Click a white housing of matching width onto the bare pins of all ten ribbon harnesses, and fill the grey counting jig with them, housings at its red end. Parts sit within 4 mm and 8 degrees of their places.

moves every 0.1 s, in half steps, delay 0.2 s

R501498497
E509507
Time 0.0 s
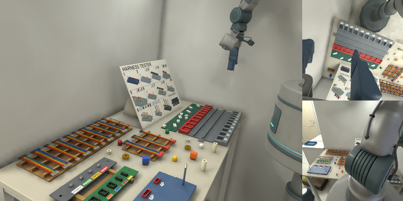C518 R605548550500600500458500409090e630410494

E533526
E567553
E600579
E624599
E634607
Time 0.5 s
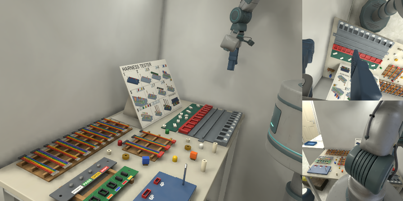C518 R604548550500600500458500409090e630411494

E629603
E609587
E576560
hold
hold
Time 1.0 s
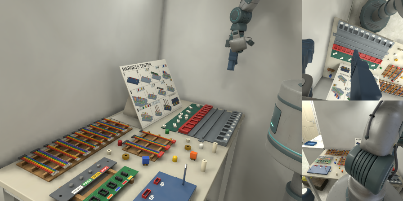C518 R604548550500600500458500409090e630411494

hold
hold
hold
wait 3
R504496498 B500501500
R504496500 B501502500
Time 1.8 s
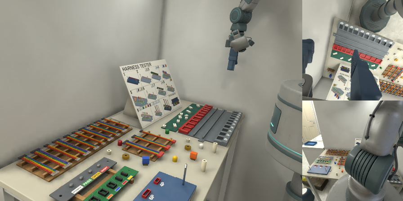C518 R604548550500600500458500409090e630411494

R505496502 B502503500
R506498504 B502504500
R509498505 B502505500
R513498505 B503506500
R514498507 B503507500
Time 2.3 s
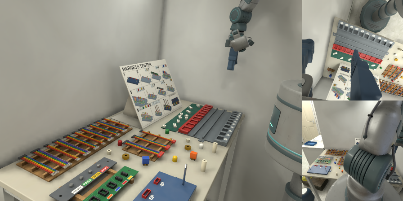C518 R604548550500600500458500409090e629411494

R513498509 B503508500
R515496509 B504509500
R518496510 B505509500
R517498514 B505510500
R518498516 B505511500
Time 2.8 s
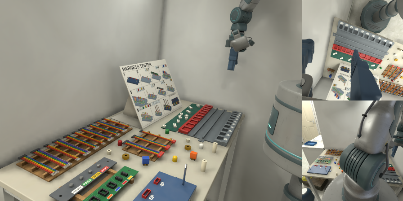C518 R605548550500600500458500409090e628411492

R520496515 B505512500
R522496514 B505513500
R524498513 B506513500
R523498516 B506514500
R524498520 B507514500
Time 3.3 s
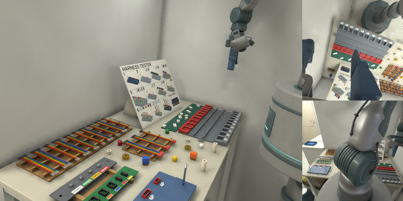C518 R605548550500600500458500409090e625412490

R525498517 B507514500
R525498517 B507515500
R526496519 B507516500
R526496519 B507516500
R527498521 B507515500
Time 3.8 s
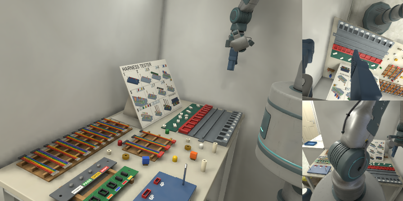C518 R605548550500600500458500409090e621413488

R527498521 B507515499
R527498521 B507516499
R526496519 B507516500
R526496519 B507516500
R527498521 B507516500
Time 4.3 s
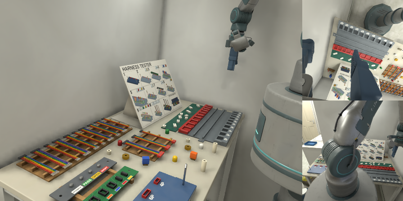C518 R605548550500600500458500409090e618415485

R526498519 B507515500
R524496520 B507515500
R524498518 B507515500
R524498518 B506514500
R524496518 B506513500
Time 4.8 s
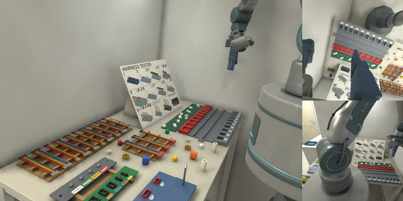C518 R605548550500600500458500409090e614417482

R525498515 B506513500
R522498514 B506513500
R519496513 B505512500
R519496513 B505512500
R519498513 B505511500
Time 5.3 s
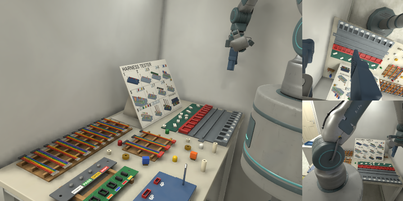C518 R605548550500600500458500409090e611419480

R516498510 B505510500
R516498510 B504509500
R515496509 B504508500
R512496508 B503507500
R510496507 B503506500
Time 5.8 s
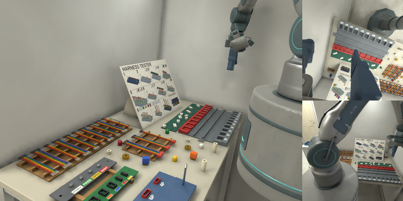C518 R604548550500600500458500409090e608421478

R509498505 B502505500
R508498503 B502504500
R507498501 B501503500
R506498499 B501503500
R504498498
